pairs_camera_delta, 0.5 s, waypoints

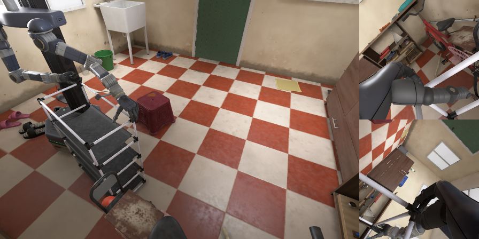R -717 -259 1257, 78 42 -46, 63 -52 58, 6, tips 15 36 125, 24 57 125, 7 57 125, -10 40 66, -21 39 59. L -266 3 988, 16 82 55, -76 -26 60, 45, tips 92 1 97, 20 -59 123, 6 -60 122, -10 -40 66, -22 -40 59. Base. Camera 1392, 1 -74 -67

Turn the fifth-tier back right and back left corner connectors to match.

R: position x=+8 y=+5 z=-6 rotation rx=+0.0 ry=+0.2 rz=+0.2 grip=+1 thumb thumb_x=+0 thumb_y=+0 thumb_z=+0 index index_x=+0 index_y=+2 index_z=+1 middle middle_x=-1 middle_y=+1 middle_z=+1 ring ring_x=+0 ring_y=+0 ring_z=+0 little little_x=+0 little_y=+0 little_z=-1 | L: position x=-10 y=-5 z=+6 rotation rx=+0.2 ry=-0.1 rz=+0.1 grip=-8 thumb thumb_x=+0 thumb_y=+0 thumb_z=+0 index index_x=+0 index_y=+3 index_z=-2 middle middle_x=+0 middle_y=+4 middle_z=-2 little little_x=+0 little_y=+0 little_z=+0
